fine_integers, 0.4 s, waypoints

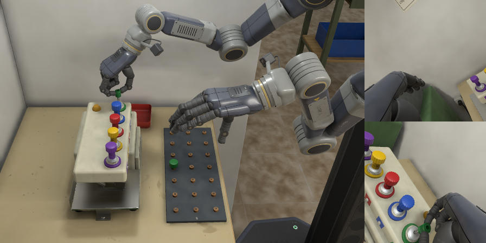R 636 -168 990, 0 0 -100, 93 36 0, 4, tips 17 33 106, 18 59 108, 6 45 62, -10 43 56, -22 42 51. L 467 191 1138, 47 0 -88, -88 -1 -47, 96, tips 15 12 123, 21 -106 124, 4 -106 125, -13 -107 122, -28 -104 102. Base. Camera 610 819 1661, -13 -78 -62, -99 14 4
63600,-16837,99007,17740,25899,-43,431,1700,3306,10608,1811,5945,10804,635,4528,6243,-991,4339,5559,-2218,4180,5064,46693,19088,113763,-19535,19403,-4849,9600,1505,1200,12308,2110,-10566,12423,401,-10620,12530,-1254,-10689,12154,-2814,-10437,10222,0,0,0

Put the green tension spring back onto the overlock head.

63628,-16878,96882,17739,25884,-32,0,1684,3698,10402,1941,5226,10445,638,4452,6293,-1001,4360,5548,-2153,4199,5133,46705,19084,113757,-19541,19404,-4856,9600,1505,1200,12308,2110,-10567,12423,401,-10620,12530,-1254,-10689,12154,-2814,-10437,10222,9,-9,-1
